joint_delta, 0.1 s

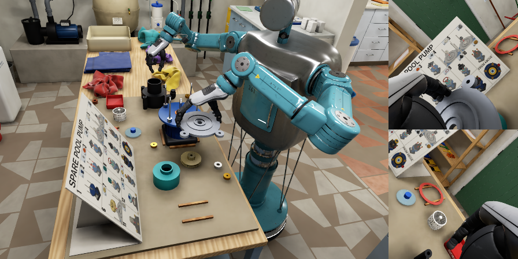R joints 19 71 18 130 70 -93 32, 427 -389 214, -1 0 -100, 100 -1 -1, 10, tips 15 29 124, 16 65 125, 6 43 74. L joints 101 38 -71 113 67 -82 51, 529 96 256, 5 -3 -100, -92 38 -5, 96, tips 15 22 118, 22 -107 123, 4 -110 124. Torso joints 245. Base. Camera 954 649 735, -48 -65 -59, -83 55 7

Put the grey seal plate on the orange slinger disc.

R499498502500500499499499t500500500i500500500m500500500 L518407489523472440615500t498488503i497520504m501511501 B500500500
